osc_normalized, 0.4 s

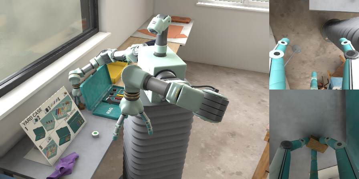R 440 -466 28, -10 3 -99, -21 98 6, 34, tips 0 -26 146, 22 12 147, -21 11 147. L 269 363 447, 0 0 -100, 0 -100 0, 142, tips 0 82 147, 71 -41 147, -71 -41 147. Base. Camera 470 1083 1079, -24 -82 -52, -97 26 4

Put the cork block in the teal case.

[0.054, -0.030, 0.305, 0.013, -0.013, 0.041, 0.74, 0.000, 0.000, 0.000, 0.000, 0.000, 0.000, 0.000, 0.000, 0.000, 0.000, 0.000, 0.000, 0.000, 0.000, 0.000, -1.00, 0.000, 0.000, 0.000, 0.000, 0.000, 0.000, 0.000, 0.000, 0.000, 0.000, 0.000, 0.000]
